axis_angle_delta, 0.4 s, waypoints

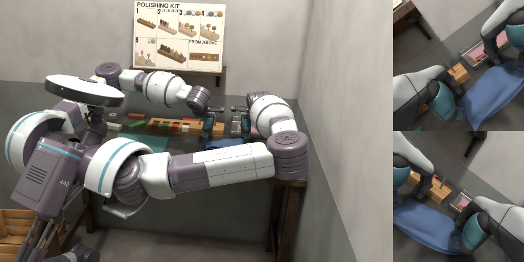R 824 -292 853, 2 1 -100, 87 49 2, 31, tips 22 34 153, 30 84 154, 6 85 154. L 750 -131 845, 2 1 -100, -94 -33 -3, 39, tips 21 -29 153, 30 -88 154, 6 -88 154. Base. Camera -586 -866 1582, 78 46 -43, 52 -85 3

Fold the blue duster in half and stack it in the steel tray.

right position: -0.2 0.2 -1.7; rotation: -0.32 0.93 0.15 1.2; gripper: 3.4; thumb: 0.0 -0.3 0.0; index: 0.0 0.1 0.1; middle: -0.1 -0.1 0.0
left position: -0.1 0.0 -1.4; rotation: -0.32 0.92 0.22 1.2; gripper: 4.0; thumb: 0.0 0.1 0.0; index: 0.0 -0.1 0.0; middle: 0.0 -0.1 0.0
